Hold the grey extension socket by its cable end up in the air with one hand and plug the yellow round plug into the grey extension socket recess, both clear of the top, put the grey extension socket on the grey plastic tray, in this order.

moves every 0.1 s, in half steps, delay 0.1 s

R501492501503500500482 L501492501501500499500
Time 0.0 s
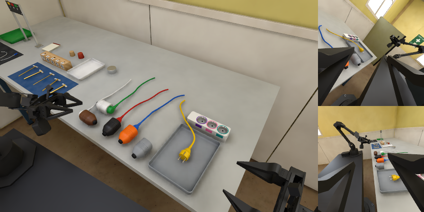C544 R540598295421508561559482579066 L437611361599509494497465406066

R499494501513494490500 L501492499503506503500
R499494501530482473500 L501494499506518508500
R494498506554466452500 L504494496513536521500
R493502516575450433500 L506498491519554535500
R490508527592438425500 L507508487527572552500
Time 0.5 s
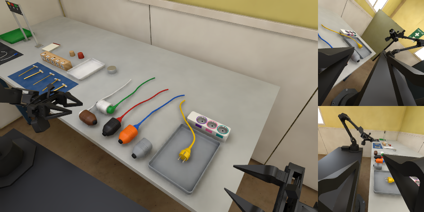C544 R539599295417511554546460579048 L437612360597516483489467406066

R487514535599428423500 L508518483538584564500
R485520547604422429500 L513528479550592569500
R482526555606418433500 L518534473558596569500
R480534565607414440500 L525538469567596566500
R479540572606410447500 L531542466574594562500
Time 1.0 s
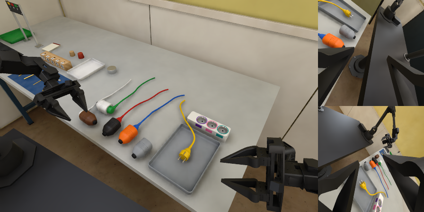C544 R537603302408529525481409536048 L439617355560561448449478417066

R479546578607406454500 L537544463584592555500
R478552582605402460500 L545544460589592546500
R475556585603396467500 L554546460595592535500
R473558586602392471500 L564548462598592524500
R475560588599388477500 L571548466599592511500
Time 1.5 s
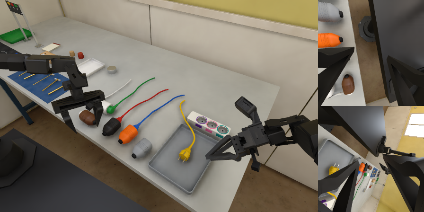C544 R533613317414550494459424449048 L445627349504597474413491452066

R475564591595384481500 L578548467599594500500
R478566591589380487500 L582546469596596488500
R481570588585376491500 L582546469593598480500
R483572582579374497500 L581546473588598471500
R483574579575370498500 L578546476582600466500
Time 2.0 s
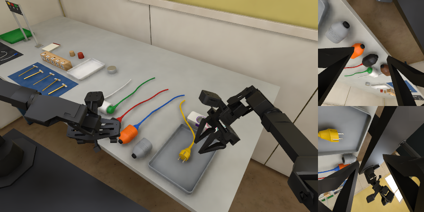C544 R530627334435570471519477404048 L459637343509593537401505511066

R483578576564380501500 L576548480568592466500
R482582572550396501500 L572552484551576472500
R483578559534424500500 L564554493532554482500
R489568542520456500500 L551552503
R493544527 L535540507
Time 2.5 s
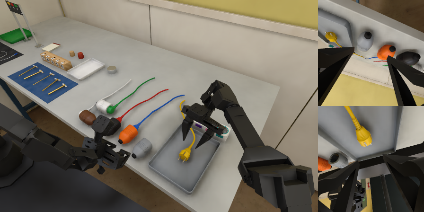C544 R527644347460582460578508438048 L473647341549569554421509560066

R496520516 L521524510
hold
L510498501500502497500
hold
hold
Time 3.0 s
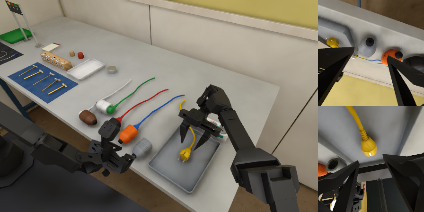C544 R527650349462583459581509442048 L475652342551568553423507564066

R497490506 L508494503500502497500
R497506506508498503500 L517506508500506500500
R497526506510496504500 L527520518499510501500
R500544506 L540534525500512503500
R501548507507498504500 L547540530
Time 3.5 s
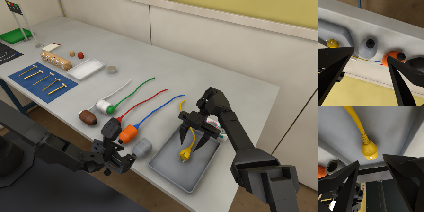C544 R527654349461583460582511443048 L477654343552568551425507566066

R501544507 L545538528
R504542507 L538530524
R504528504 L527516515
hold
R503502503 L514496503
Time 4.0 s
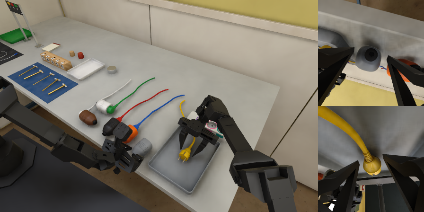C544 R527662350461584462582513444048 L482661348552569550427505568066

hold
hold
hold
R501494504503500500460 L511490500499500496460
R501494504503500500460 L511490500499500496460
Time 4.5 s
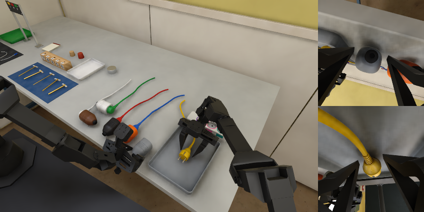C544 R527663350461584462582513444048 L483662348552569550427505568066

R501494504503500500460 L510490501499500496460
R500494503501500501477 L508490500500500497490
L508490500500500497490
L508490500500500497490
hold
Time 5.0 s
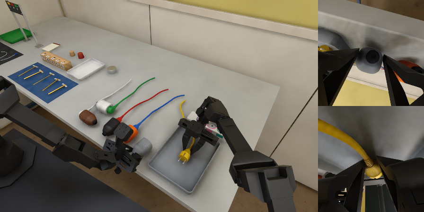C544 R527663350461584461582512444023 L483662348552569550427506568047

hold
R499486504 L508486500
R497466506504500501500 L513466501500500494500
R494442506507502501500 L514440503499502493500
R493408507510506504500 L514406503499508493500
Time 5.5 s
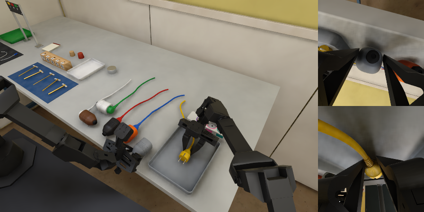C544 R527663350461583461582512444023 L483662348552569550427505568047

R490372507513516504500 L516368501494520492500
R486346500513534507500 L513346501491538494500
R483338492511554508500 L507344501489554497500
R479348482510568510500 L496358507489562500500
R473356473509574511500 L492372509490562499500
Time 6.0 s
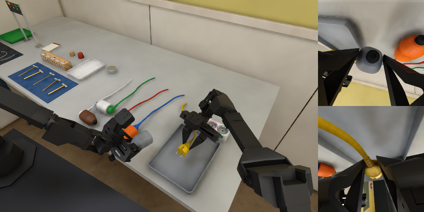C544 R525651348455583466573512433023 L483648348556573539441503580047

R466366466510576513500 L490388510490556496500
R460374463510578513500 L492400511491550494500
R456384459509578514500 L492408511493550493500
R452392458509578514500 L494408511493552490500
R452402461510576513500 L497402508493558487500
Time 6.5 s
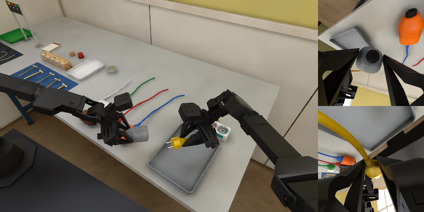C544 R519633342440580496524513404023 L480634350561579509483502599047

R455408466510576510500 L500396508491564483500
R456416473510576510500 L504396504490570482500
R459424479509574508500 L510400501489570480500
R463432486510562507500 L514412497490558482500
R470440493511544506500 L516434496491544486500
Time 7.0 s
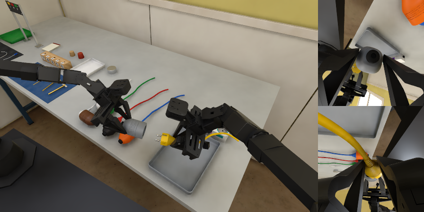C544 R511624336443578526472512405023 L479622351561576476530506595047

R479448496513524504500 L516462496
R489454497511512503500
hold
hold
hold
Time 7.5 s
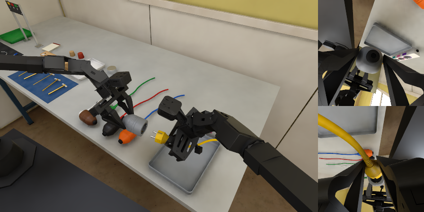C544 R508622336447577535458512410023 L481618350559573465544508590048

hold
hold
hold
hold
hold
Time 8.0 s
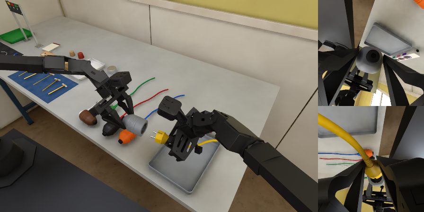C544 R508622336448577535458512410023 L481618350559573465544508590048

hold
hold
hold
hold
hold
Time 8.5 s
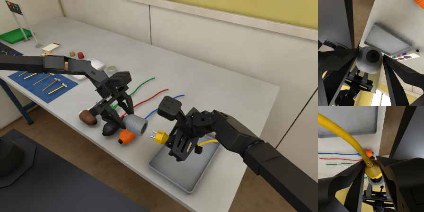C544 R508622336448577535458512410023 L481618350559573465544508590048

R487468507509506508500
R475476517509512511500
R460480526507512513500
R452486528506510511500
R453490527
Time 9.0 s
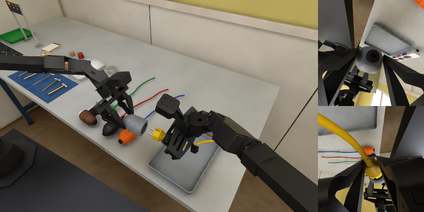C544 R506621338447575539454513412023 L481618350559573465544508590048

R459486524
R472482517
hold
hold
hold
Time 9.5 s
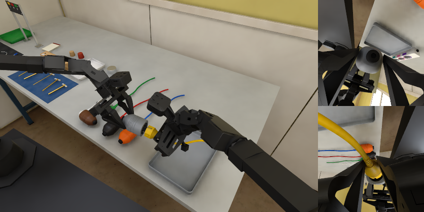C544 R500622340446574540452511413023 L481618350559573465544508590048

hold
R489480509504500501500
R483478511
R479476513
R476478513
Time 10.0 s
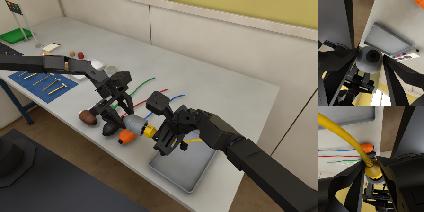C544 R499622341446574540451511413023 L481618350559573465544508590048

R469476511503498503500 L508484497499502496500
R463476509504496504500 L510484493
R466478506 L511484491
hold
hold
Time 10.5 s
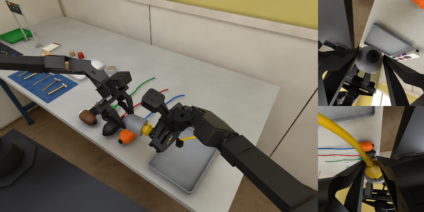C544 R496621343446574540452511413023 L481618350559573465544508589048

L511480486
hold
L511480486
hold
hold
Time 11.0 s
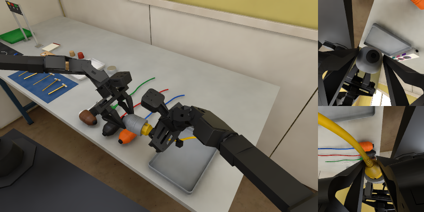C544 R496621343446574540452512413023 L481618350558573465544507590048

R466472497506496506500 L513480482
R458470494507496507500 L515478476497502492500
R446466492507494510500 L517476472496504490500
R436464490 L518474465
R432464489507492510500 L518474465494504492500
